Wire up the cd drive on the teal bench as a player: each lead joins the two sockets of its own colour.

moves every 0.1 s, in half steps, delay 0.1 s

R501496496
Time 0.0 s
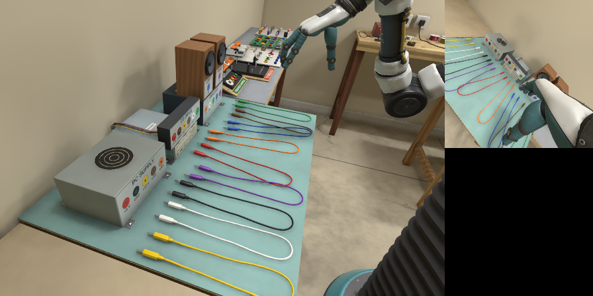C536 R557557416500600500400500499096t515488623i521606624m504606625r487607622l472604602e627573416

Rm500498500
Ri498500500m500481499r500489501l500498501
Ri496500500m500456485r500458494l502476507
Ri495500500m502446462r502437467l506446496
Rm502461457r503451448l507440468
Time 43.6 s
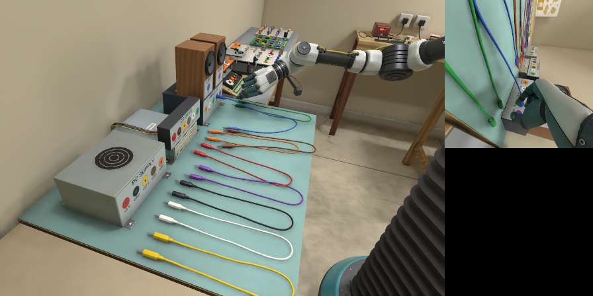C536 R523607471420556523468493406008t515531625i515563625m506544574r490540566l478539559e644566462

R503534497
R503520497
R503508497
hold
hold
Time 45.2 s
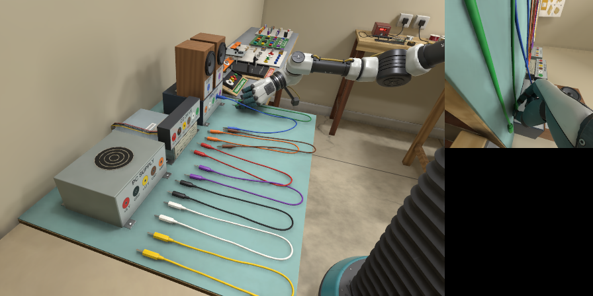C536 R523616471420555523468493406000t513537624i516558625m506544572r490540563l479539557e641569459

Rm500500497l501500498
Rm500500497r500500497l500500498
Rm500500497l500500498
Rm500500497r500500497l500500498
R504498499
R504484499m500500497r499501498l500501498
R503466499
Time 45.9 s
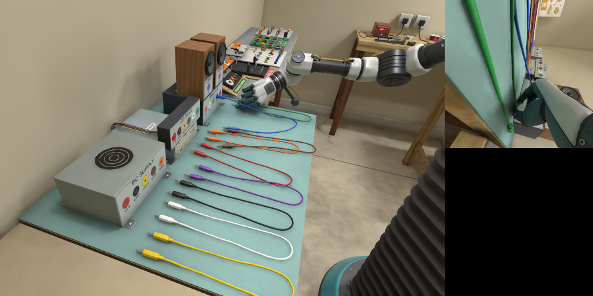C536 R523615471420556523468493406000t514537624i516558625m506544565r491540558l479540553e641569459

R498436493t502512496i502486495m500501498
R492422485t502507498i501491497r500501499l500501499
R480424466t502506498i501493497r500502499
R465444446r500502500
R451470431m500500501l500500501
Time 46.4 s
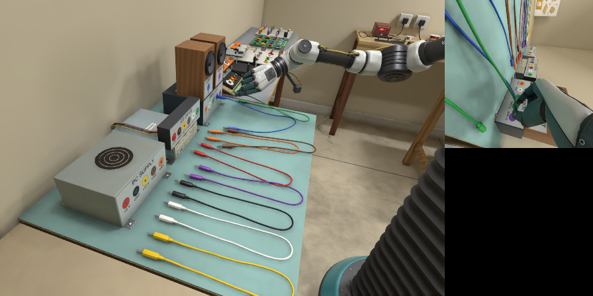C536 R520601467420556523468493406001t514536624i517557625m506545563r490542556l478542551e643567462

R448492428t501508498i500493498r500500501
R459512444
R477522467
R485522489
R485516499
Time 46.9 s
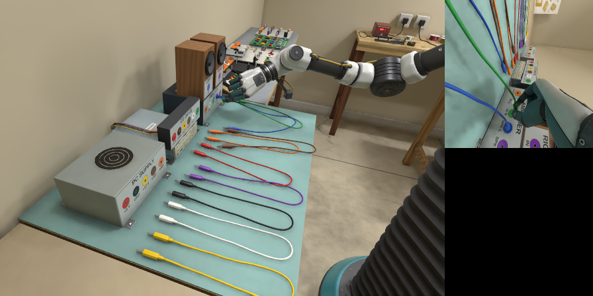C536 R510602454420556523468493406000t514536624i516558625m506545564r490542557l478542552e633573449

R489508503
hold
hold
hold
R503494499
Rt501509497i502491497
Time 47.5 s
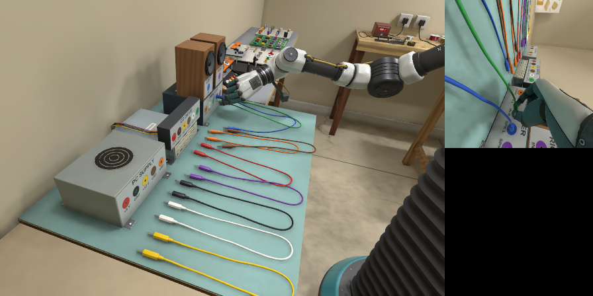C536 R508604454420556523468493406000t514536624i516558625m506545564r490542557l478542552e629573446

R498496499500504500500t501510497i502489497r500500499
R496496501500506500500i502489496m500500499l501500499
R494494500t501511497r500501499
R494494500500502500500
R494496500
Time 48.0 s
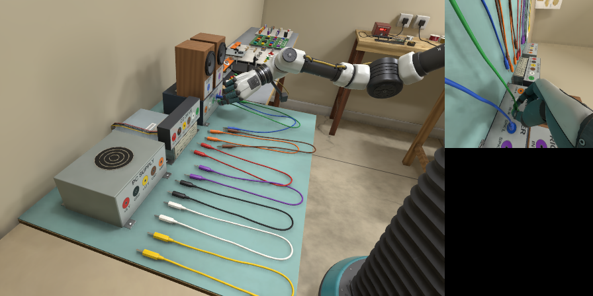C536 R506604455421556525465493406000t513536624i516557625m506545563r490543556l479542551e628573445

R495496503
R497494501
hold
R501496498t502514495i502488496
Rt502516494i502485494
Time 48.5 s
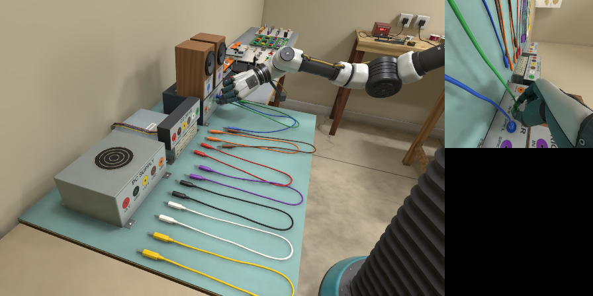C536 R505604455421556525465493407000t513536624i517557625m506545563r490543556l479542551e626572444

Rt502519493i502483493
Rt503521492i503480491
Rt504524490i505477489
R498496499
Rt503518493i502483493
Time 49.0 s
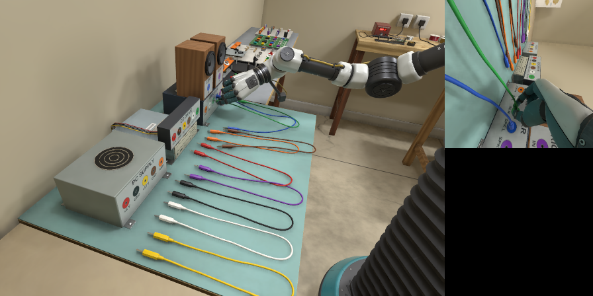C536 R505604455421556525465493407000t513537624i516556625m506545563r490543556l479542551e626572444

R496494499t504521492i504481492
R494494500t504523490i504478490
R494496498t504524490i499477489
R496498494t507522491i496478489
R493496496t511521491i501478489
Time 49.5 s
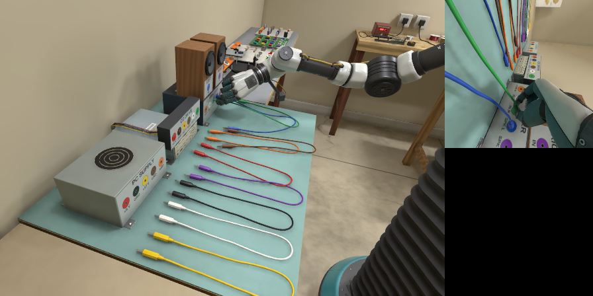C536 R504604456421556525465493407000t508539623i518555625m506545563r490543556l479542551e625571444

R492494497
R494492500t513523491
R495494503
R497496503
R499500502
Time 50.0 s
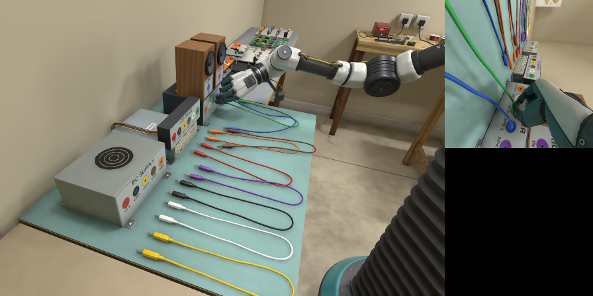C536 R503604456421556525465493407000t513537624i518555625m506545563r490543556l479542551e624571443

R498502499
R496500499
hold
R496498499
hold
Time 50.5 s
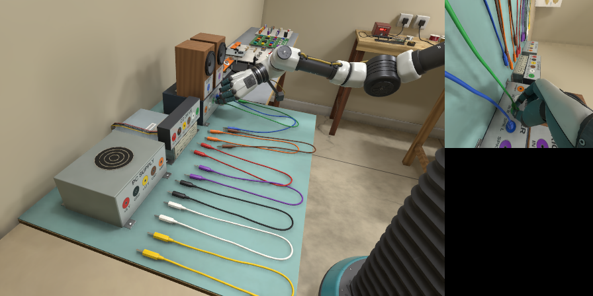C536 R503604456421556525465493407000t514537624i518555625m506545563r490543556l479542551e624571443

hold
R500498500t504517494i501486494
R502496501t501504499i500497499
Rt500499500i501502500
Rt500497500i501503500
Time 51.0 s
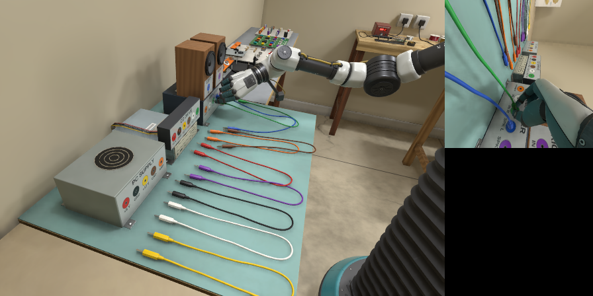C536 R503604456421556525465493407000t514536624i517556625m506545563r490543556l479542551e624571443

Rt500495500i500504500
R503498497
R513498494500496500500
R522500490500494500500t500498500m500499504r500499502l500498502
R519498494t501499500i499502500m500498507r500498506l500498505
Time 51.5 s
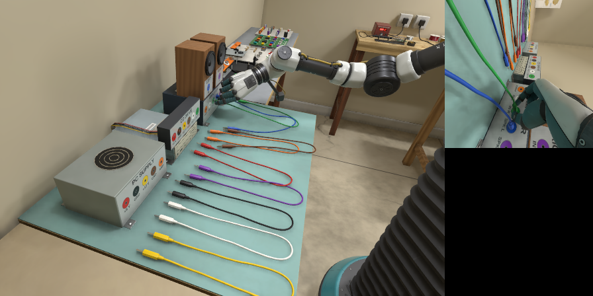C536 R504604455421556524467493406006t514531624i517561625m506545563r490543556l479542551e625571444

R510498495m500498505r500499504l500499504
Ri499502500m500498504r500497504l500500503
Rm500499503r500498504
Ri499501500m500500502l500500502
Rm500500502
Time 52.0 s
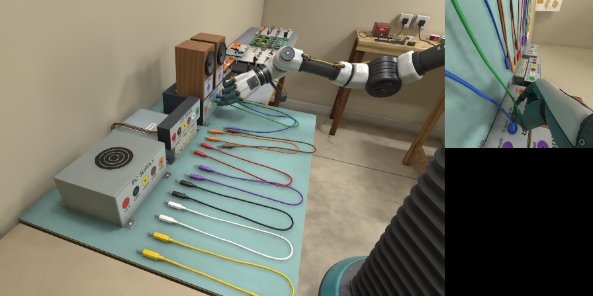C536 R506605455421556523467493406007t515531624i516563625m507542571r490539564l478540556e627572445

Rm500501502r500501501l500500502
Rr500501501
Rt500504500i500497500m500502502l501499502
R504496499r500500501
Rt500504500i500497500
Rt500504500i500497500
Rt500504500i500497500
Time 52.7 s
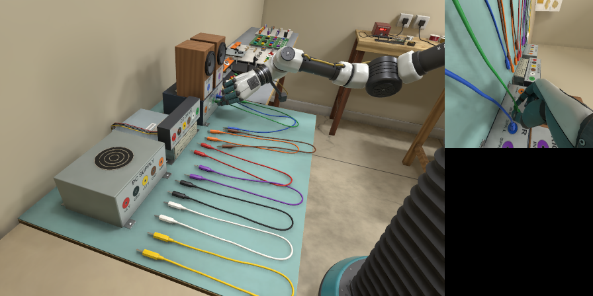C536 R506605455421556523467493406003t515534624i516561625m507544574r490540566l479539559e627572445

Rt500502500i500496500
Rt501505498i501495498
R498494499t502517494i503484494m500500497r500500497l500501498
R491494501t503527488i505475488l501500497
R489492503t503529486i505473486m500500497r500500497l501500497
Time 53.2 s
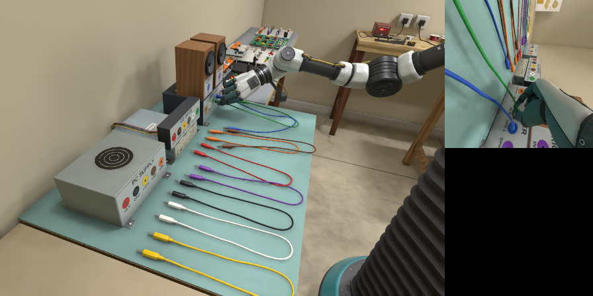C536 R506605455421556523467493406000t515537624i516558625m507544574r490540565l479539559e627572445

R487492502m500500497r500500497l501500498
R485492501i505473487m500500497r500500497l500500498
R487494500m500500497r500500497l500500498
R489492501m500500497r500500497l500500498
R490492505
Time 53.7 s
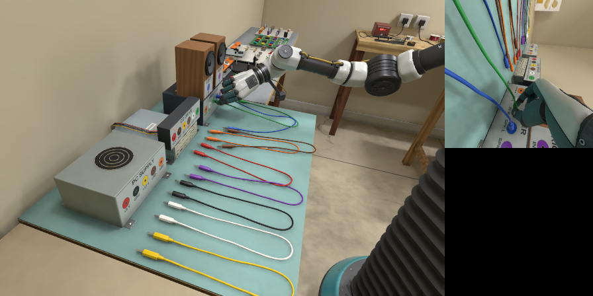C536 R505604455421557523468493406000t517538623i517557625m507544568r491540561l479539555e625571444

R491494508t501528487m500500497r500501498l500501498
R491496508
R490498505m500500497r499501498
R489500503
R489498501m500501498r499501499l500501499
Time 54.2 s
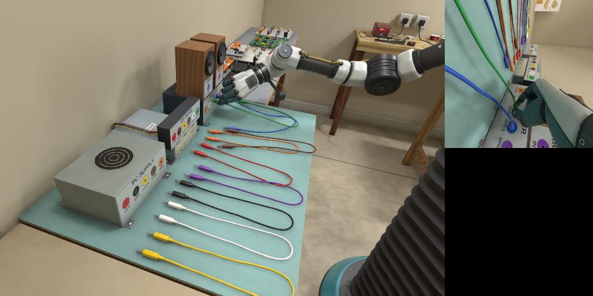C536 R505604455421557523468493406000t517538623i517558625m507544564r490541558l479540552e624570444

R489494503
R489494503
Rr500502499l500501499
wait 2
Rt500529486i505471485
hold
R487494500
